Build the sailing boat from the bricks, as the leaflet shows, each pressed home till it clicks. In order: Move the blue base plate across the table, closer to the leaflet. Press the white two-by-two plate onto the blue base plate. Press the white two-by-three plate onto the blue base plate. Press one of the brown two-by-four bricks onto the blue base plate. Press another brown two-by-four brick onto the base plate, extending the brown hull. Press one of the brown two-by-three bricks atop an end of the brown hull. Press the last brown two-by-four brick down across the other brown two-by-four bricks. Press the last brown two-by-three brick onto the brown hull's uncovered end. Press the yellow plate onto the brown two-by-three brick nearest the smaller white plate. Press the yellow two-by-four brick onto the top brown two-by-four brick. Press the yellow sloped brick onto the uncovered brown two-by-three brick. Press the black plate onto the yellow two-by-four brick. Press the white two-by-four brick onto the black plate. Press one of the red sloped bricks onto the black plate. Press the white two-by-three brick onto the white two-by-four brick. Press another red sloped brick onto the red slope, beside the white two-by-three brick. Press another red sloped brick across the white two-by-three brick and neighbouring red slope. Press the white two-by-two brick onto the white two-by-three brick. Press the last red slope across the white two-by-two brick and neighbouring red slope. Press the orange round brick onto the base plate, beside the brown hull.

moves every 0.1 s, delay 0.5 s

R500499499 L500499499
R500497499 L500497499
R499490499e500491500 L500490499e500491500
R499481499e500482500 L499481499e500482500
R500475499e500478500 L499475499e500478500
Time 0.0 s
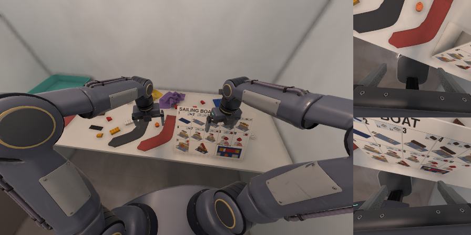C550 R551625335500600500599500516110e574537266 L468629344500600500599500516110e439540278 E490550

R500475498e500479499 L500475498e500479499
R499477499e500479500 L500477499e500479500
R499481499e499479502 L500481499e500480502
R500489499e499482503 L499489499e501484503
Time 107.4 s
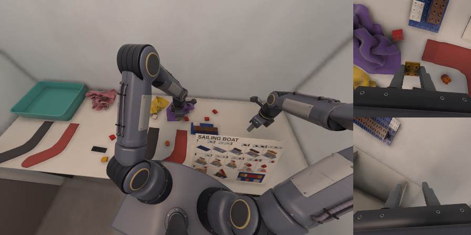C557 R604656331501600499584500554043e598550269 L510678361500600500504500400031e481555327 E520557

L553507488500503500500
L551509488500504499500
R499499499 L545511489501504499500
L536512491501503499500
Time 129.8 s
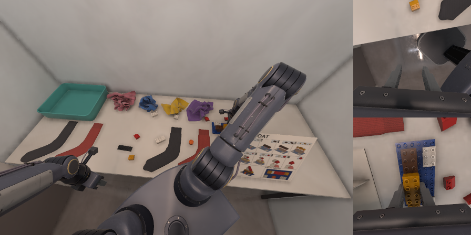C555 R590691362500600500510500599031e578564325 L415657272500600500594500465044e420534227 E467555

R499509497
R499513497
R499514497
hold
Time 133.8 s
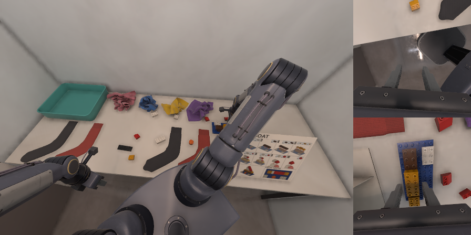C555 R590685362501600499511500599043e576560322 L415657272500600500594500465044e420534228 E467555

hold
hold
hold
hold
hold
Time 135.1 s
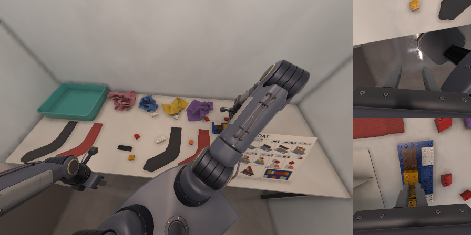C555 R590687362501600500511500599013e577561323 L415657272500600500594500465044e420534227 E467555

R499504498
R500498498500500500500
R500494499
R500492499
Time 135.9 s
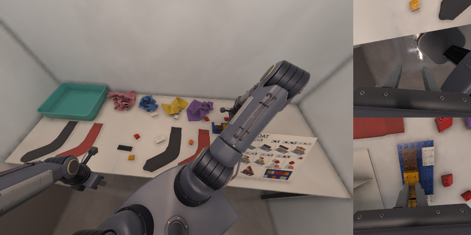C555 R590686362500600500511500599013e577561322 L415657272500600500594500465044e420534227 E467555

R490499498500503500533
R478500497500506500500
R467500496500509500500
R458500495500511500500
R452499494500512500500
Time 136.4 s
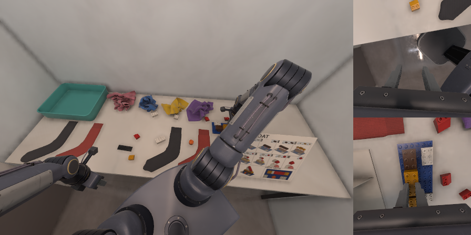C555 R590685362500600500511500599013e576560322 L415657272500600500594500465044e420534227 E467555

R448499494500512500500
R445498493500512500500
R445498491500513500500
R447498490500513500500
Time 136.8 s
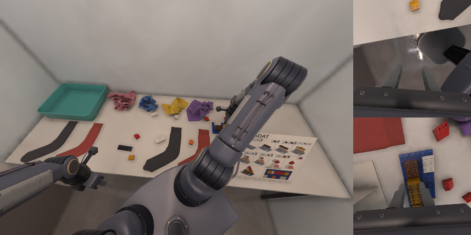C555 R579686361500600500522500598044e570557325 L415657272500600500594500465044e420534227 E467555

R445498489500513501500
R446497489500512501500
R447498488500512500500
R445498486500513500500
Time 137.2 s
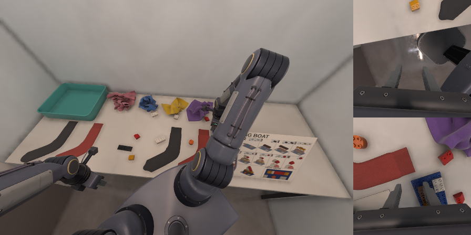C555 R556685358500600500539500592046e556554329 L415657272500600500594500465044e420534227 E467555

R447498485500513500500
R447498485500512501500
R448498484500512501500
R448498483500512500500
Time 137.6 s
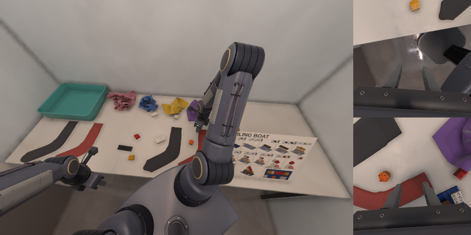C555 R532685354500600500556500583046e538551332 L415657272500600500594500465044e420534227 E467555

R448499482500512500500
R448500480500513501500
R448500480500513501500
R448500479500513501500
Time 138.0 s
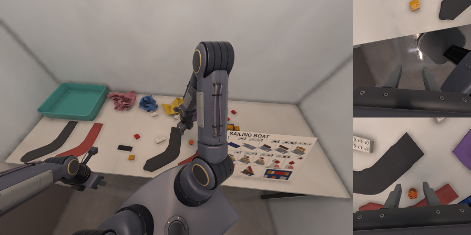C555 R509684348500600500571500571046e519550329 L415657272500600500594500465044e421534227 E467555

R450501479500512500500
R451501478500512500500
R450502477500512501500
R450504476500512501500
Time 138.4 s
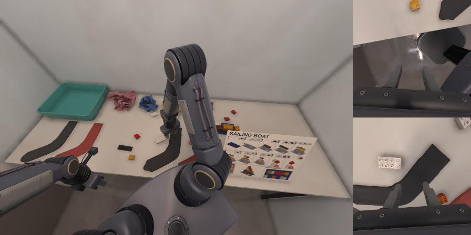C555 R486684340500600500583500555046e499551321 L416657272500600500594500465044e421534227 E467555

R452505476500513501500
R453506475500513501500
R454508475500512500500
R459512476500511500500
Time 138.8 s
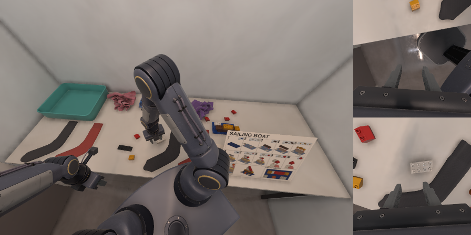C555 R464685331501600500592499539046e484554310 L416657272500600500594500465044e421534227 E467555

R467514479500509501500
R480514485500507501500
R490513491500504501500
R496508495500502501500
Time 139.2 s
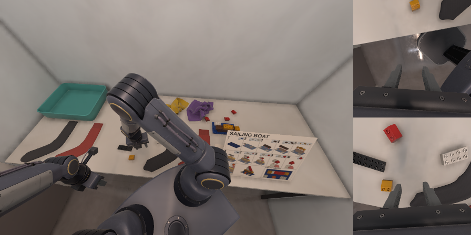C555 R443687321500600500598500520046e470560297 L416657272500600500594500465044e421534227 E467555

hold
R501499500
hold
hold
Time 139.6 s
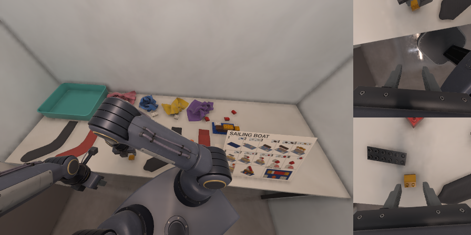C555 R430693313501600500600499508046e463568291 L416657272500600500594500465044e421534228 E467555

hold
R502499500
hold
hold
R502500500
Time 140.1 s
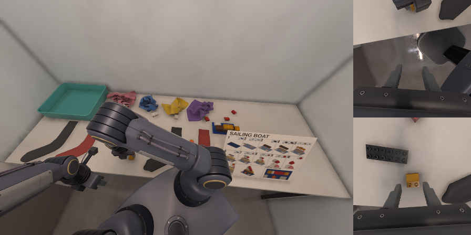C555 R429695312500600500600500507046e462568291 L416657272500600500594500465044e421534227 E467555

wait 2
R501508500499500500500
R502517500
R502518500
R501514500
R501508500
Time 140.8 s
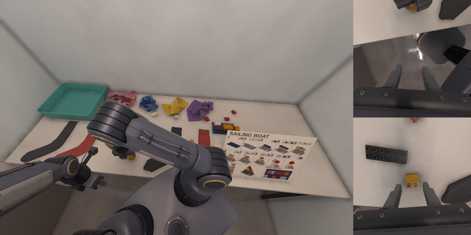C555 R430695312500600500600500507046e462568291 L416657272500600500594500465044e421534227 E467555

hold
hold
hold
R501499499500501500460
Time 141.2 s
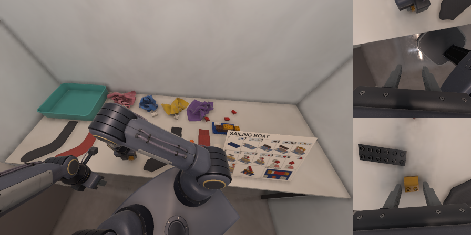C555 R430701312500600499600500507046e460573294 L416657272500600500594500465044e421534227 E467555

R501499499500501500460
R501499500500500500460
hold
R501499500500500500460
hold
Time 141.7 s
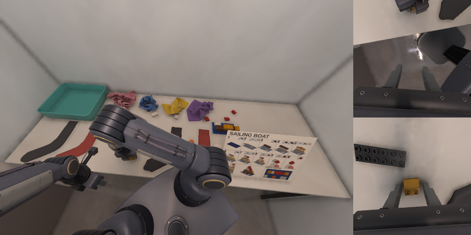C555 R430703312500600499600500506046e459574294 L416657272500600500594500465044e421534227 E467555

hold
hold
R501494500
R501482500
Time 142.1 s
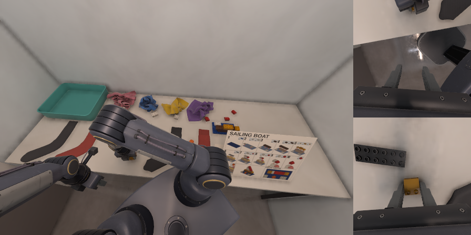C555 R430703312500600499600500506031e459574294 L416657272500600500594500465044e421534227 E467555

R507474502500498501500
R518473505500496500500
R530476510500492500500
R541479514500489500500
R547485516500487500500
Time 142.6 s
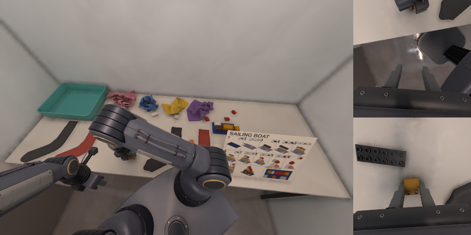C555 R430699312500600499600500506030e461571293 L416657272500600500594500465044e421534227 E467555

R550488517500486499500
R550490517500487499500
R549491517500487500500
R549493517500487500500
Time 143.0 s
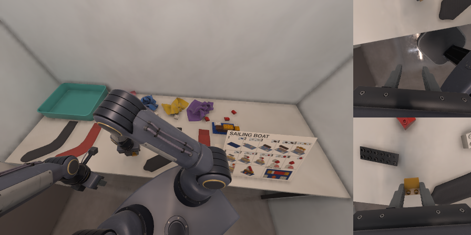C555 R441689317499600499599501517030e471560298 L416657272500600500594500465044e421534228 E467555

R551493517501486500500
R550494517501487499500
R551495517500487499500
R550495517500487500500
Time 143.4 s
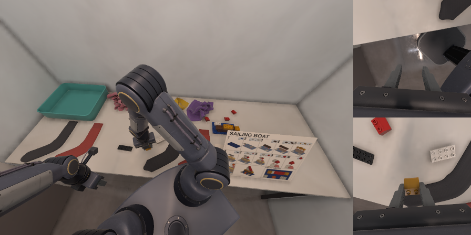C555 R463684324500600499593501537030e484552308 L416657272500600500594500465044e421534227 E467555

R550495517500487500500
R550496517500487499500
R551497517500486499500
R551497517501486500500
